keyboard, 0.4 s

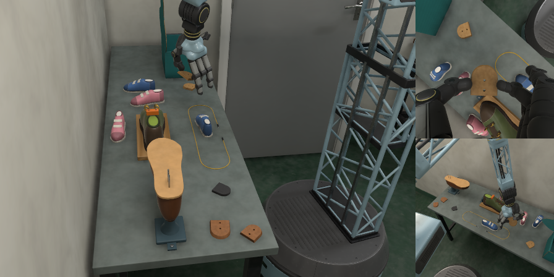R -54 667 1436, -8 97 24, 72 22 -66, 48, tips 0 -37 159, 30 95 176, 0 34 161, -30 99 175. Camera 818, 2 56 83, 100 -4 0

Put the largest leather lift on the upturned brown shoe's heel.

> d2 r26 s40 k5 e7 j11 x15
